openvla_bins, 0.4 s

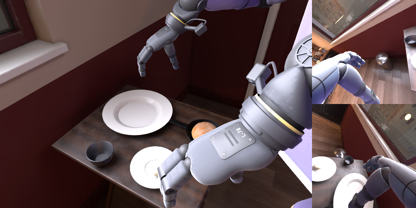R 9 -105 662, 2 79 62, -97 17 -18, 83, tips 17 -11 104, 26 92 107, 7 92 107. L 65 111 315, 2 79 62, 97 -17 18, 83, tips 17 11 104, 26 -92 107, 7 -92 107. Camera 1364, -2 -79 -62

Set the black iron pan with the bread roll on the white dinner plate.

128 151 146 128 128 128 255 128 128 128 128 128 128 128 128 128 129 151 145 128 128 128 255 128 128 128 128 128 128 128 128 128
